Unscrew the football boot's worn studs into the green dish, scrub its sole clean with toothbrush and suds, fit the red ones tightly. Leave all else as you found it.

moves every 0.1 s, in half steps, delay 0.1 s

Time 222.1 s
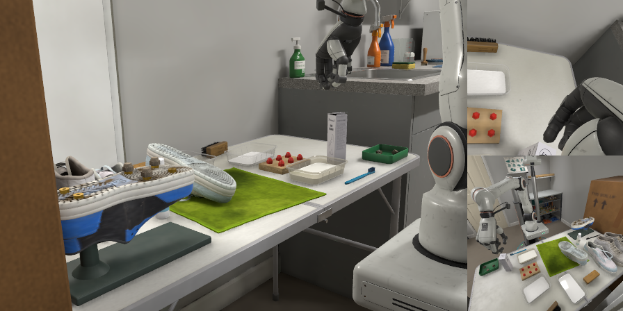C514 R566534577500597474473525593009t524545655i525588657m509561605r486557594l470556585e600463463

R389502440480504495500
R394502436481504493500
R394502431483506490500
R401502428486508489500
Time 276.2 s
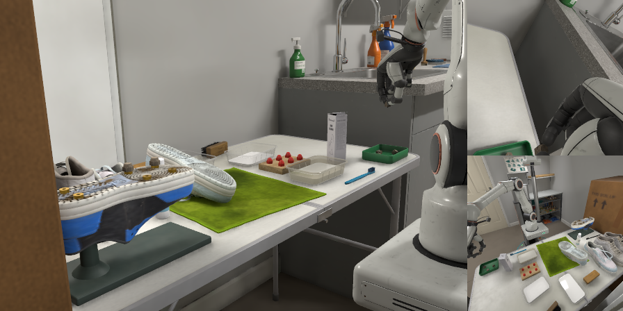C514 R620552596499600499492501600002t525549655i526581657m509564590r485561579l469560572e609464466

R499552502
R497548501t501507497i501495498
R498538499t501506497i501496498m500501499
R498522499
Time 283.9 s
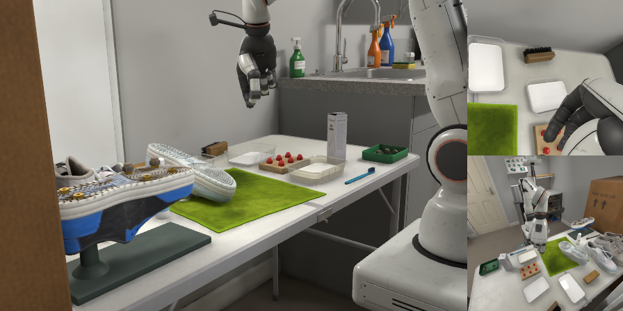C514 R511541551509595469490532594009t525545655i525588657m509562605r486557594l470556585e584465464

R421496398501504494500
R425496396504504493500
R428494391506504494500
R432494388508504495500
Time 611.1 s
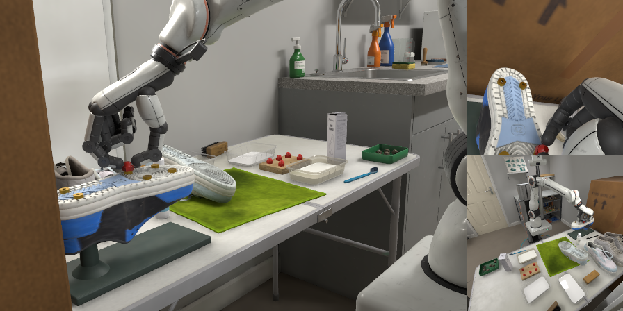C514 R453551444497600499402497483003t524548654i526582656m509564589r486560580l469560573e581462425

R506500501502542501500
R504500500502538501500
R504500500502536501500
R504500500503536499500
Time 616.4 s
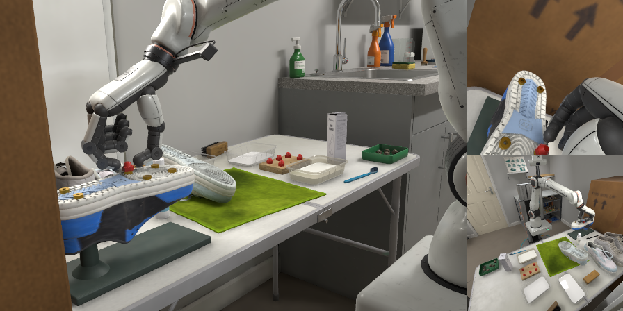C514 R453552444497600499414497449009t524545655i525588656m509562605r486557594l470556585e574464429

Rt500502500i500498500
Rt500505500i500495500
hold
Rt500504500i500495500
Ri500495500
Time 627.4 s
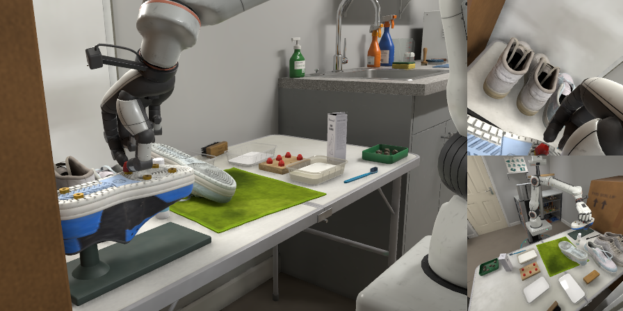C514 R454551443498600503440496580008t524546655i525588656m509561605r486557594l470555585e580462419

R502498501500506500500t500505500i501495500
R502498501
R502498501502502501500i501495500
Rt500498500i500495500
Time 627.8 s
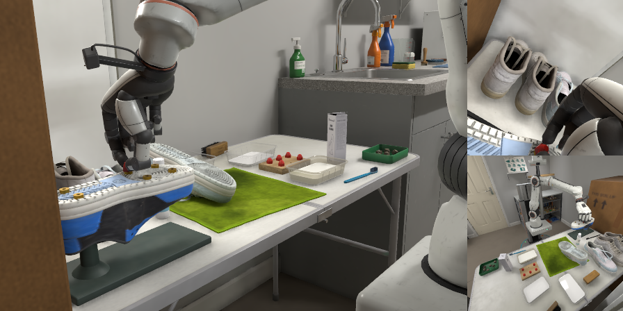C514 R454551444498600503442496581002t525549655i526584657m509561605r486557594l470555585e579462419

Ri500495500
Rt500499500i500499500
Rt501510496i502491495m500500498r500501498l500500498
Rt503521490i504482488m500499495r500500496l501500496
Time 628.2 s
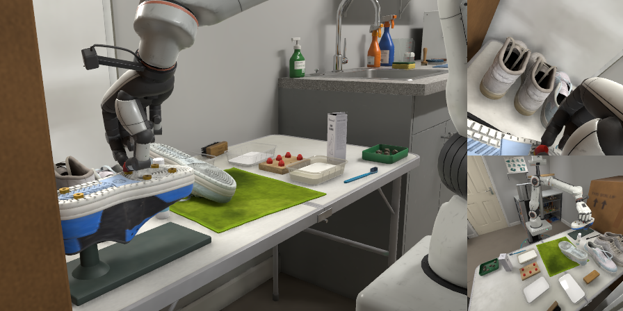C514 R454551444498600504442495582001t524549655i526581657m509561605r486557594l470555585e579462419

R503498499500502500500t504527485i505475483r500500496l501501496
R504498500500514500500m500500495r500500496l501501496
R504498500500526500500t504528485i506474483m500500495r500500496l501501496
R504498500500534500500m500500496r500500496
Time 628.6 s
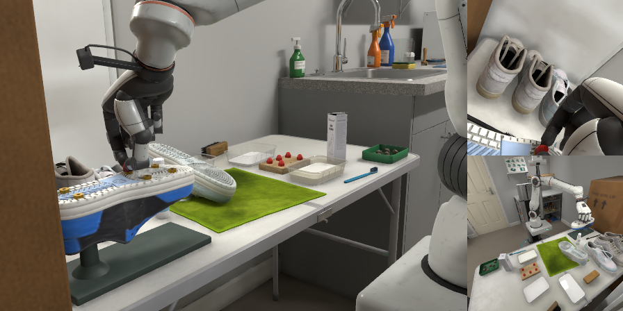C514 R454551444498600504448496585000t524550655i526581657m509561599r486557589l470556579e578463419

R504498500500538500500m500500496r499501496l500501497
R504500500500536500500i506473482m500500496r499501496l500501497
R504500500500530500500m500500496r500501496l500501497
R504500500500520500500m500501497r500501497l500501497
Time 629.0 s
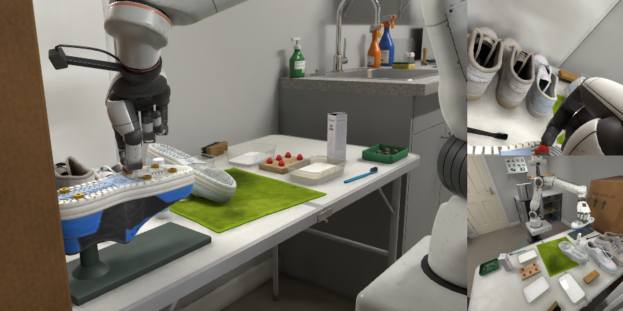C514 R454551443499600504471496596000t522550655i526582658m509561593r486557583l470558575e571465417

hold
R506500501m500502498r499502498l500501498
hold
Rt506522489i504479487
Rt502508497i501492496m500499501r500499501l500500501
Rt500499500i499500500
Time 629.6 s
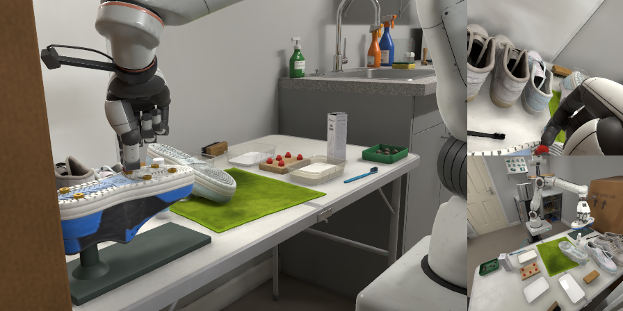C514 R454551443499600504476496597001t522550655i526582658m509563590r486559580l469559572e569466417

Rt499498500i499502500
Rt499497500i500503500
Rt499497500i500503500
Rt500495500i499506500m500500502r500499502l501499501
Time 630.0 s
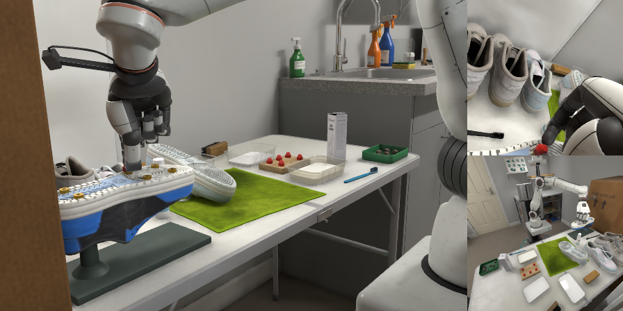C514 R455552443499600504477496597004t521547655i525584658m509562591r486558581l468559573e569466417

Rt502498499m500499508r500499506l501497504
Ri500503499m500500509r500499505l501499503
Rt502501500i500500499m500500509r500502506l501498507
Rm500500503r500501505l501499506
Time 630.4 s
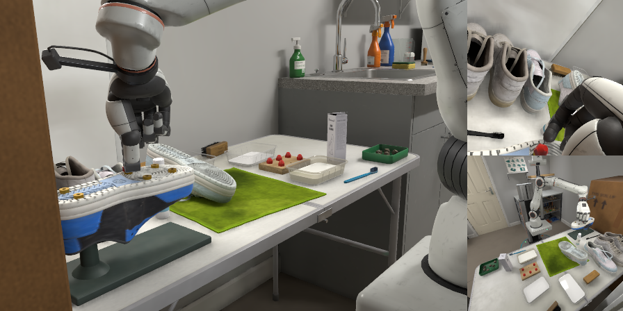C514 R455551443499600504477496597009t523545654i525589657m509561601r486558587l469556578e568466417

Rm500500503r500501505l501499505
R502494501t501500500m500500503r500500503
R502486501r500499502l500500502
R502476501m500501502l500500502
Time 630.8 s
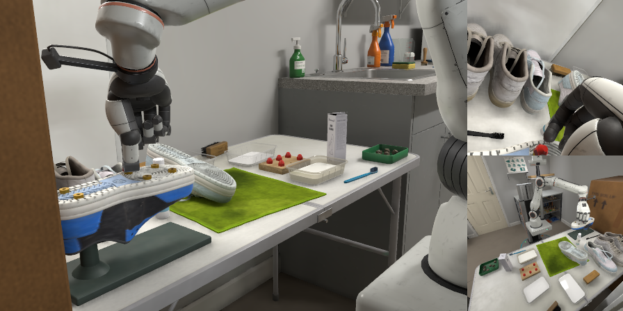C514 R454551443499600504477496597008t524545655i525589657m509561604r486559592l470555583e569466417

R503466499r500499501
R503462499
R502476501
R502492501
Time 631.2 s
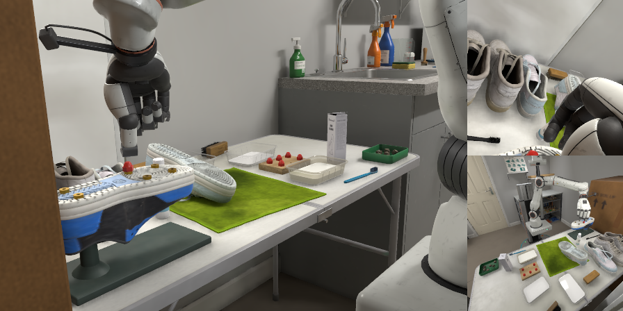C514 R455544443499600504477496597009t524545655i525589657m509562605r486557593l470555585e570465417

hold
hold
R503468502
R510442511
R532454548500504500500
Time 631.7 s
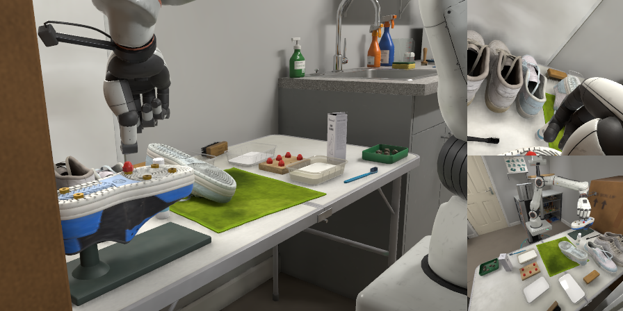C514 R454542444499600504477496597009t524545655i525589657m509562605r486557593l470555585e570465417

R552488586498506499500
R564510605498506499500
R567516609500506500500
R568520610500508500500
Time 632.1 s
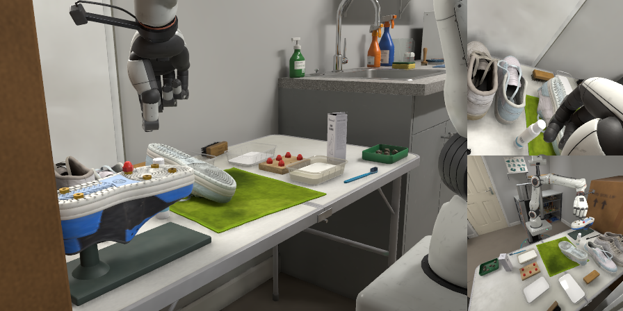C514 R464537459499600503480497598009t524545655i525589657m509562605r486557593l470555585e579463420

R568518608500508500500
R569520609503508499500
R569520609503508499500
R568520610501508498500
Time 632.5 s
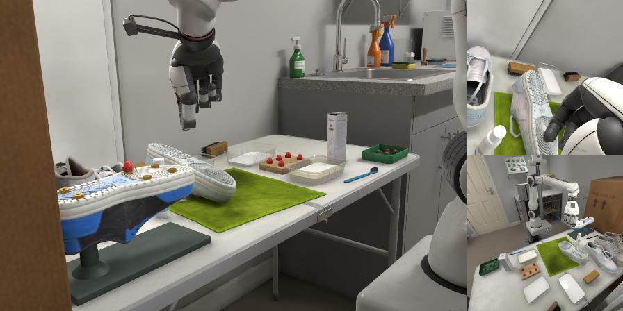C514 R480542485500600502486498599009t524545655i525589657m509562605r486557593l470555585e589461423

R567520609500506500500
R568520610503506499500
R570520611503508499500
R567520609503508499500
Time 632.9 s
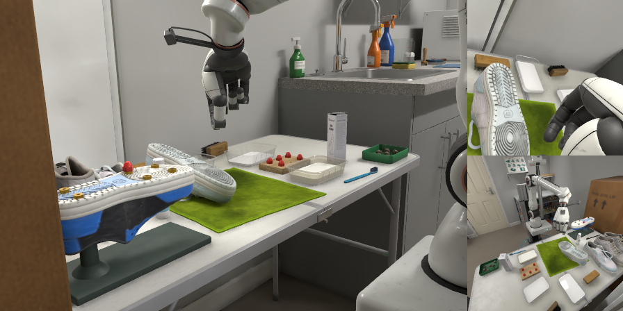C514 R493546506500600501490499599009t524545655i525589657m509562605r486557593l470555585e590461424

R567520609503508499500
R568520610503508499500
R567520609502508501500
R568522610503508499500
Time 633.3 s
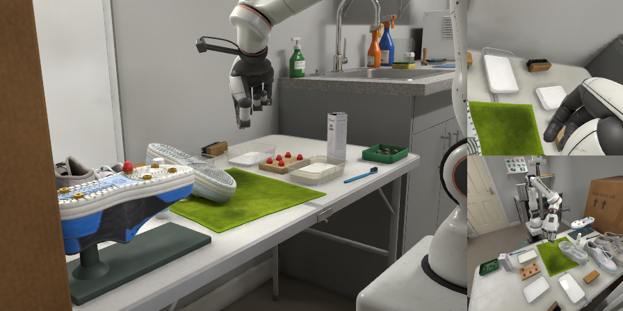C514 R508551530500600501495499600009t524545655i525589657m509562605r486557593l470555585e588461429

R567520609503508499500
R567520609503506499500
R567520609503506499500
R568522610503508499500
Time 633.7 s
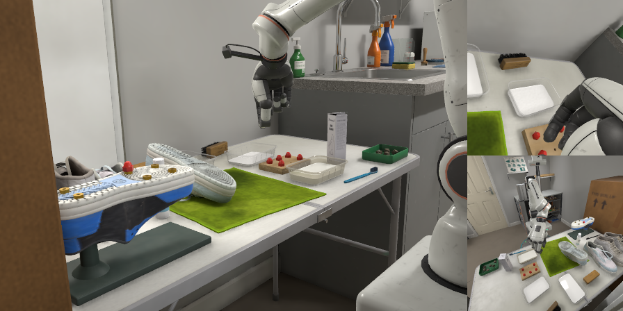C514 R522555553500600500500500600009t524545655i525589657m509562605r486557593l470555585e585464439

R567520609504508500500
R567520612504508500500
R564522605503508499500
R551536581503506499500
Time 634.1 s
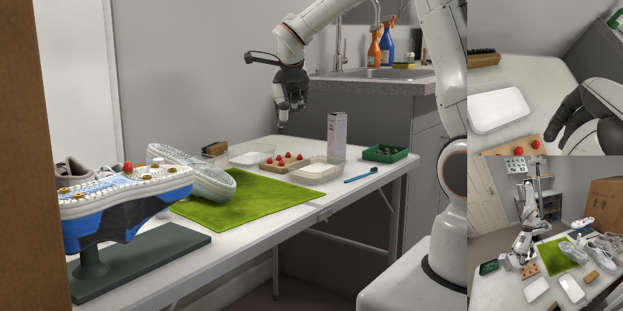C514 R537560577500600500505500600009t524545655i525589657m509562605r486557593l470555585e583469454

R531548552
R514548523
R505542508
R500524500
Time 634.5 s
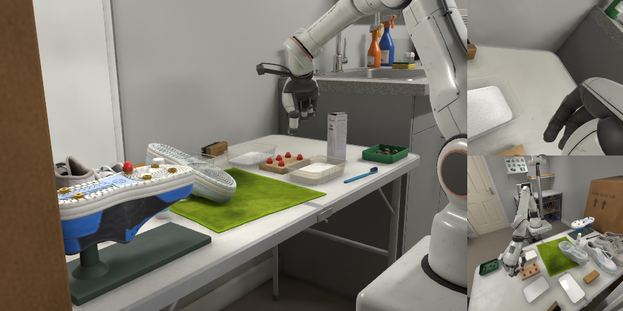C514 R545569590500600500508500600009t524545655i525589657m509562605r486557593l470555585e582474464

R499508497
R499498497
hold
hold
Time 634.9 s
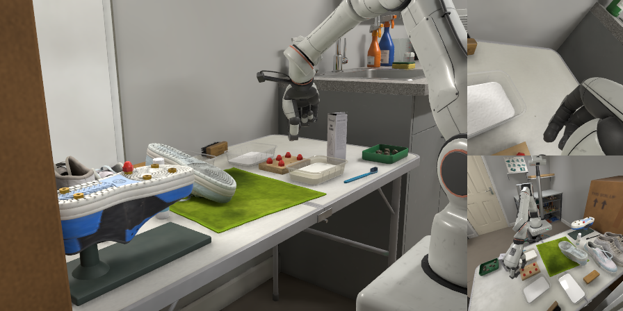C514 R545573590500600501508499600009t524545655i525589657m509562605r486557593l470555585e582475465

hold
R499498497
R498498496
hold
hold
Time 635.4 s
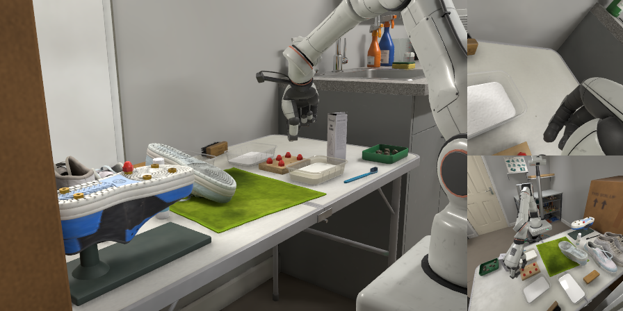C514 R545573590500600501508499600009t524545655i525589657m509562605r486557593l470555585e582475465

hold
R496518500500492500500
R491538499500486500500
R491546499500486500500
R496542500500490500500
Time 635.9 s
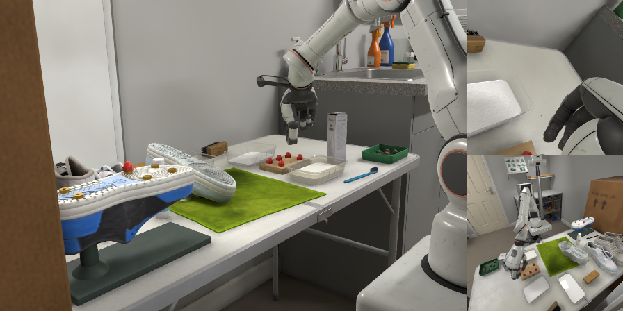C514 R543578590501600501501499600009t524545655i525589657m509562605r486557593l470555585e581476467

R498534499
R499526497501498503500
R499514497
hold
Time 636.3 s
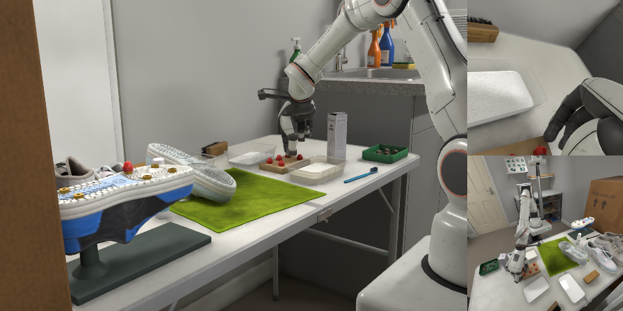C514 R543585590501600500498500600009t524545655i525589657m509562605r486557593l470555585e581478469

hold
R501496498
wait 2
Rt500505500i501495500
hold
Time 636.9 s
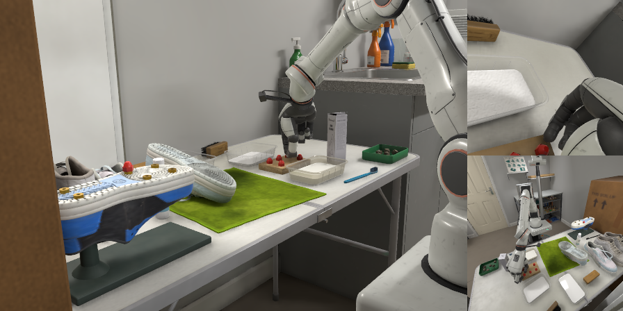C514 R543586590500600501498499600009t524545655i525589657m509562605r486557593l470555585e581478469

Ri501495500
Rt500503500i500495500
Rt500498500i500495500
Rt500499499i500499499
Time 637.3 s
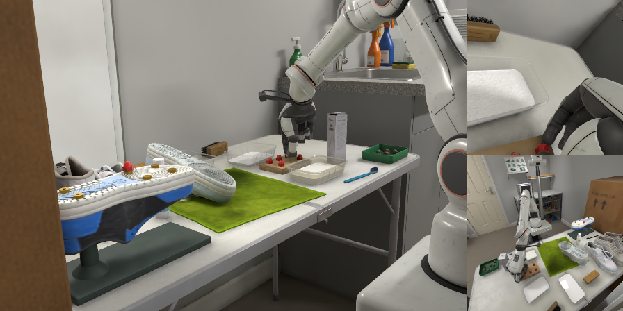C514 R543586590500600501498499600002t524549655i525582658m509562605r486557593l470555585e581478469

Rt500502498i500497498m500500498r500500498l501500498
Rt500504498m500500495r500500496l501500496
Ri501496499r500500496
R501496498t501504499i501496498m500500495r500500496l501501496
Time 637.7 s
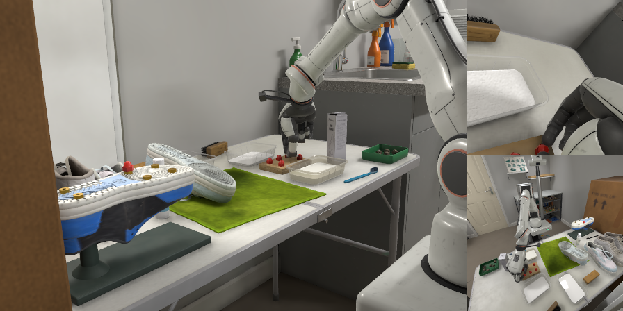C514 R543586590500600501498499600001t524549654i526581657m509562601r486557590l470555581e581478469

R501492498t501505499i501495498m500500496r500500496l501501496
R501486498t501506498m500500496r500501496
R501480498i501494497m500500496r500501496l500501497
R501476498t500507497m500500496r500501496l500501497
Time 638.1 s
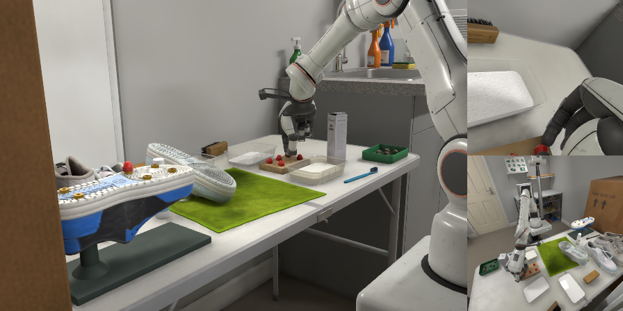C514 R543584590500600501498499600001t525549655i526581657m509562596r486558585l470557577e581477468

R500470500m500500496r499501496l500501497
R500466500m500501496l500501497
R501470498r499502498l500501498
hold
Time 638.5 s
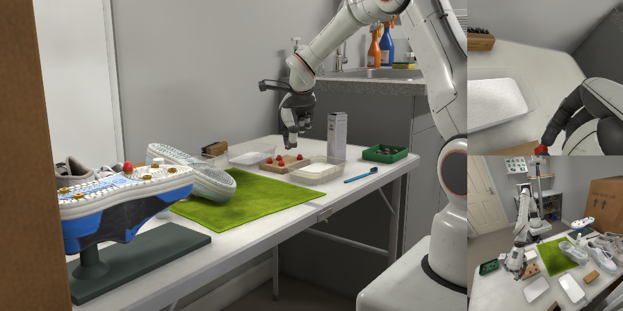C514 R543578590500600501498499600001t524549655i526581657m509563591r486559581l469558573e582476467

Rm500501499r500502498l500501499
hold
hold
R481484462500490500500
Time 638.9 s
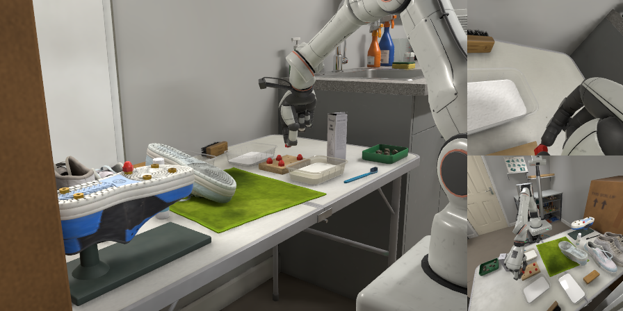C514 R543577590500600501498499600002t524549655i526581657m509564589r486561579l469559572e582476466

R461470426500480500500
R447458404501474498500
R442458396500470500500
R440458392497468501500
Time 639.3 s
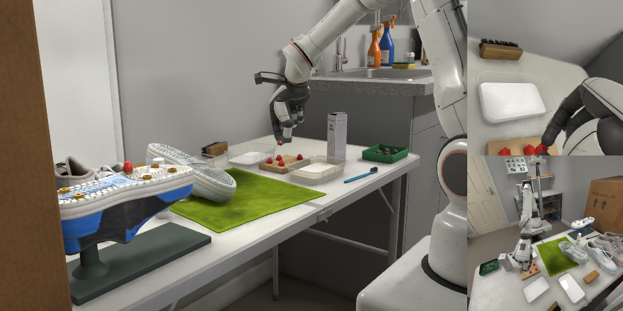C514 R532570572501600502480498598002t524550655i526581657m509564589r486561579l469559572e584468452

R441458391497468501500
R439458389497468501500
R439458389497468501500
R439460389497468501500
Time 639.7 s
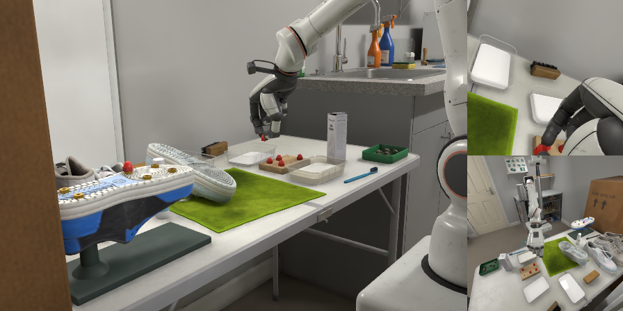C514 R520562551501600502460498592002t524550655i526581657m509564589r486561579l469559572e587464440

R440462388497468501500
R441466391494468501500
R439468389494468501500
R439472389496468502500
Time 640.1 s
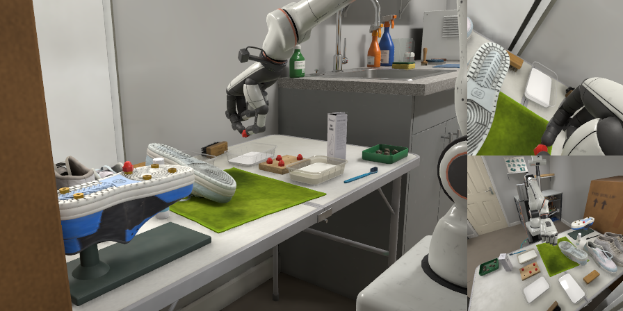C514 R507555528501600502440499580002t524550655i526581657m509564589r486561579l469559572e593461428

R437474386497466501500
R438478387497468501500
R438480387496468502500
R438482384494468501500
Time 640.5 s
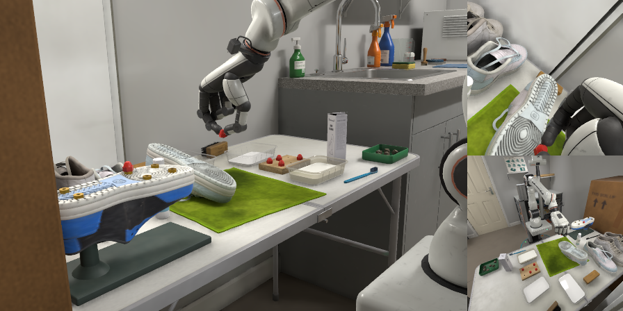C514 R493550504501600503422499563002t524550655i526581657m509564589r486561579l469559572e597460421

R438486387496468500500
R437486388496468502500
R438488387496468502500
R438488387496470502500
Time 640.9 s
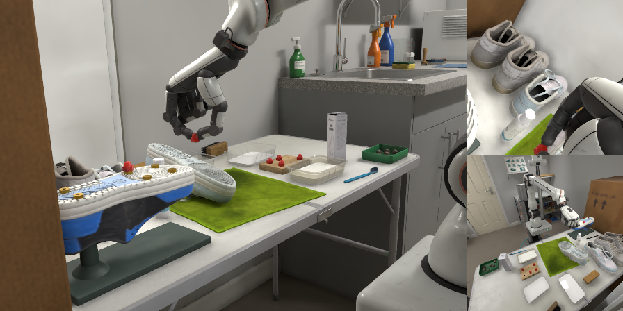C514 R479547479501600502410500543002t524550655i526581657m509564589r486561579l469559572e599460419

R437488388496470502500
R444488397497470501500
R451490411497474501500
R473496448496486502500
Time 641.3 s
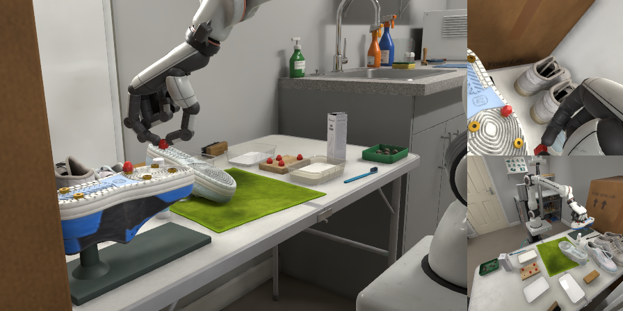C514 R466545457501600503402500522002t524550655i526581657m509564589r486561579l469559572e596460420

R493498481t502506498
hold
Rt502505498i501495498
Rt501504498i500496498m500500501r500500501l501500501
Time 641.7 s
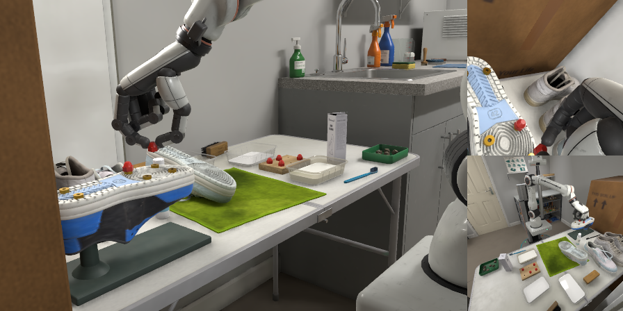C514 R464544452500600501402500518002t525549655i526581657m509564589r486561579l469559572e594460421

Rm500499502r500500502l501499502
R502498501
R502498504m500499502r500500501l501499502
Rt500503499i500497499m500500502r500499502
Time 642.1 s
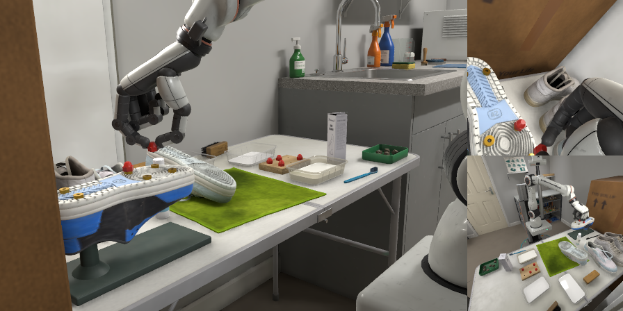C514 R464544452500600501402500518001t525549655i526581657m509563592r486560582l469558574e594460421

Rm500500502l501499502
Rm500500502
Rr500500501
R503508499
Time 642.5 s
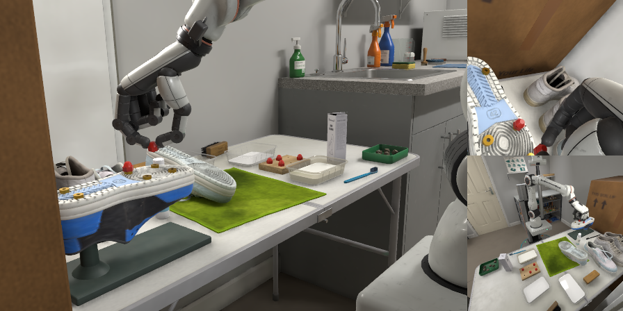C514 R464544453500600501402500518001t525549655i526581657m509563594r486559583l470557576e594460421

R503526499
R502532501
R502526501i501496498
R503512502500506500500t500504498r499500499
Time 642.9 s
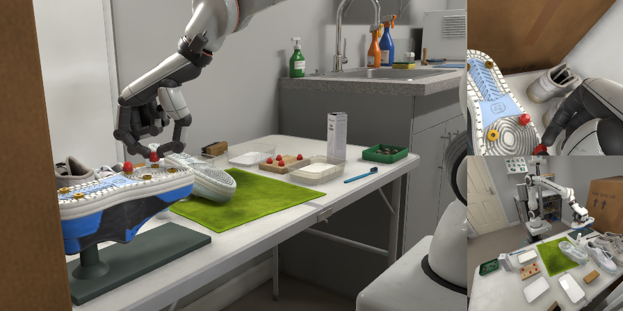C514 R464550453500600501402500518001t525549655i526581657m509563594r486559584l470557576e593460421

R504504500500520500500m500500499l500501499
R506500499500532500500t500505498i501495498m500500498r499501498
R506500499500540500500i501494497m500501497r500501497l500501498
R506502499500544500500t501506498m500501497r500501497l500501498
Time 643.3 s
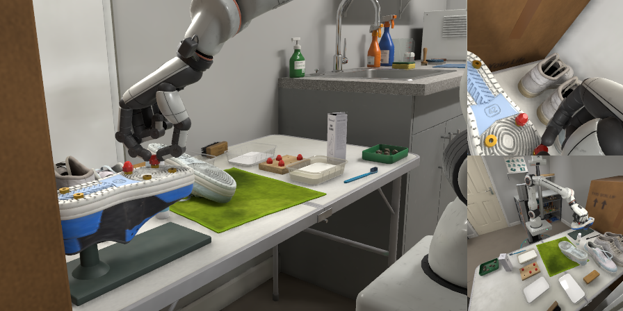C514 R464550453500600500406500535001t524550655i526582657m509563592r485560583l469558575e594460421

R506502499500548500500t501506497l500501498
R506502499501554498500m500500498r500501498
R504500500503562499500
R506500499503572499500i501493497
